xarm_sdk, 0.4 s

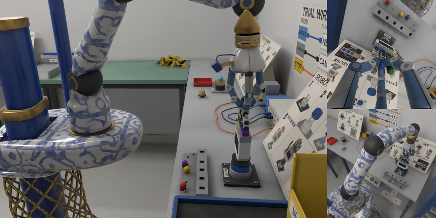R 545 -179 1038, 5 1 -100, 6 100 1, 11, tips 0 -13 146, 13 7 146, -12 6 146. Base. Camera 378 -903 1311, -7 93 -37, 100 6 -4
arm.set_servo_cartesian([544.7, -179.1, 1037.7, 179.4, 2.7, 176.5])
arm.set_gripper_position(68)
arm.move_thumb(0.0, -13.0, 146.1)
arm.move_index(12.6, 6.9, 146.1)
arm.move_middle(-12.3, 6.3, 145.9)
base.move(0.0, 0.0, 0.0)

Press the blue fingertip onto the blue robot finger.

arm.set_servo_cartesian([544.6, -179.0, 1042.7, 179.4, 2.7, 176.5])
arm.set_gripper_position(0)
arm.move_thumb(0.0, -13.7, 145.7)
arm.move_index(12.7, 7.0, 146.3)
arm.move_middle(-12.4, 6.5, 146.1)
base.move(0.1, 0.0, 0.0)
